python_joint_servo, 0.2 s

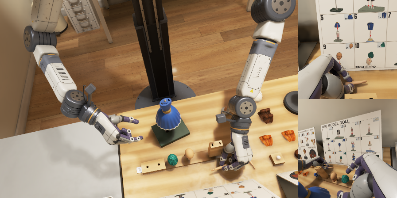R joints 7 40 -27 95 88 -34 9, 506 -142 192, -7 82 -57, 100 9 0, 29, tips 15 16 124, 15 77 125, 6 44 74, -10 40 66, -21 40 59. L joints 44 26 -86 56 -3 -15 123, 639 124 39, 17 -53 -83, -96 -27 -2, 0, tips 15 -35 124, 17 -53 126, 6 -44 66, -9 -40 59, -21 -40 54. Torso joints 866. Base. Camera 855 -56 861, -57 -3 -82, 16 97 -15
right.servo_j([0.127, 0.690, -0.473, 1.650, 1.536, -0.593, 0.158])
right.gripper.move(0.029)
right.move_thumb(0.015, 0.016, 0.124)
right.move_index(0.015, 0.077, 0.125)
right.move_middle(0.006, 0.044, 0.074)
right.move_ring(-0.010, 0.040, 0.066)
right.move_little(-0.021, 0.040, 0.059)
left.servo_j([0.774, 0.453, -1.506, 0.982, -0.058, -0.258, 2.151])
left.gripper.move(0.000)
left.move_thumb(0.015, -0.035, 0.124)
left.move_index(0.017, -0.053, 0.126)
left.move_middle(0.006, -0.044, 0.066)
left.move_ring(-0.009, -0.040, 0.059)
left.move_little(-0.021, -0.040, 0.054)
torso.move(0.866)
base.move(0.000, 0.000, 0.000)

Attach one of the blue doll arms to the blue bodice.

right.servo_j([0.126, 0.691, -0.473, 1.651, 1.534, -0.593, 0.159])
right.move_thumb(0.016, 0.016, 0.124)
right.move_middle(0.006, 0.044, 0.073)
left.servo_j([0.777, 0.455, -1.510, 0.986, -0.052, -0.259, 2.149])
left.move_thumb(0.017, -0.047, 0.120)
left.move_index(0.018, -0.041, 0.121)
left.move_middle(0.006, -0.045, 0.064)
left.move_ring(-0.010, -0.041, 0.057)
left.move_little(-0.021, -0.041, 0.052)
